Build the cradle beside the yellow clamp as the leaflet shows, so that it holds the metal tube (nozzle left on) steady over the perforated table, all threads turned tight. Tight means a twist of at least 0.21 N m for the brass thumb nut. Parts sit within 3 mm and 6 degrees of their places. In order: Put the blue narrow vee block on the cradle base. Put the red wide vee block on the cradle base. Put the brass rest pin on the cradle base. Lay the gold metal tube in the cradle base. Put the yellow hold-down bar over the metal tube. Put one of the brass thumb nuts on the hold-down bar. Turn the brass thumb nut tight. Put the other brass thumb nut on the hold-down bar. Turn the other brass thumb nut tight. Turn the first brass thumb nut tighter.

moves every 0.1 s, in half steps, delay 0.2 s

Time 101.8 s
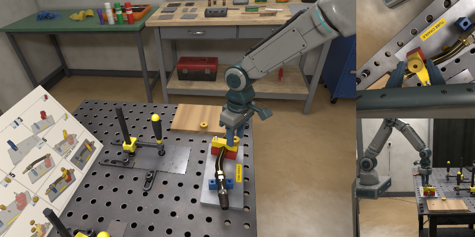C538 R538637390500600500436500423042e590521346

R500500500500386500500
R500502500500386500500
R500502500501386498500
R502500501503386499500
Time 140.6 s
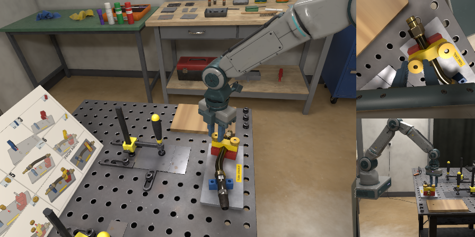C538 R524638396500600500562500421028e585528357

R500498500499608502500
R500498500499608502500
R501498498499610502500
R501498498497610501500
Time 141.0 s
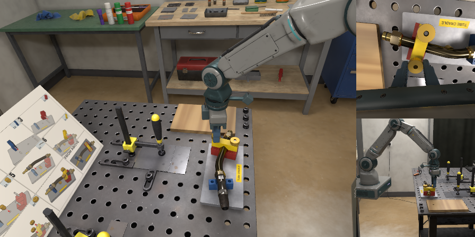C538 R524638396500600500488500401028e581528352

R501498498497608501500
R501498498497608501500
R501498498497610501500e476508470
R501498498497610501500
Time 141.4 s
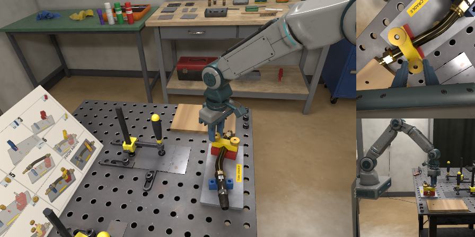C538 R524638396500600501421500439028e578529347

R501498498497610501500
R501498498497608501500
R501498498499608502500
R501498498499608502500
